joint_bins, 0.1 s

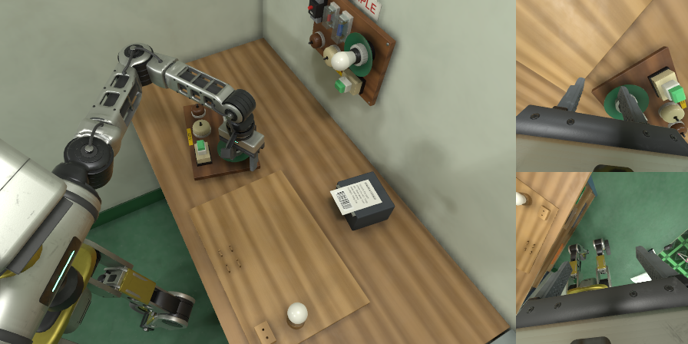R joints 149 45 -117 106 -48 97 -126, 352 -196 331, 0 0 -100, 0 -100 0, 110. L joints 68 97 -69 116 -88 88 -92, 316 440 101, 0 0 -100, -93 38 0, 58. Torso joints 351. Base. Camera 499 -152 933, -13 55 -82, 98 22 -1

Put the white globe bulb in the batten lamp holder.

128 128 128 128 128 128 128 255 128 117 131 129 125 133 166 135 128 128 128 128
